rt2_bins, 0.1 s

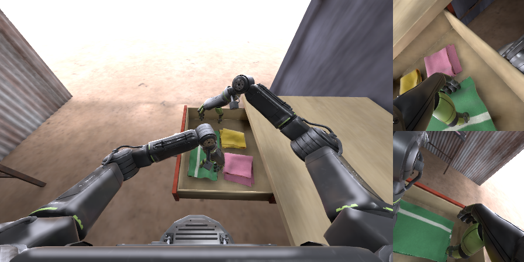R 565 -69 832, 0 0 -100, 27 96 0, 71, tips 15 4 124, 21 90 125, 4 90 125, -13 90 121, -27 92 108. L 378 -59 700, 1 37 -93, 3 93 37, 59, tips 15 -9 124, 21 -83 125, 4 -84 125, -12 -84 122, -27 -87 109. Base. Head 0 49. Camera 100 -1 1279, 66 0 -75, 0 -100 0

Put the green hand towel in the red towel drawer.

0 128 128 128 128 128 128 67 128 128 128 128 128 128 128 128 128 128 128 128 128 128 128 128 126 128 128 128 128 85 128 128 128 128 127 128 128 128 128 128 128 128 128 128 128 128 128 128 128 128
